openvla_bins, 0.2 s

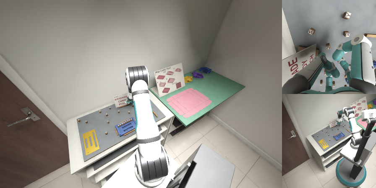R -82 86 1056, 1 74 67, -32 64 -70, 33, tips 0 28 100, 25 -8 109, 11 15 147, -16 22 108, -17 -6 146. Base. Camera 854, 0 -74 -68

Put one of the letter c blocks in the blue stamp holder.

131 136 141 128 99 103 53 128 128 128 128 128 128 128 128 128 128 128 128 128 128 128 128 128 128
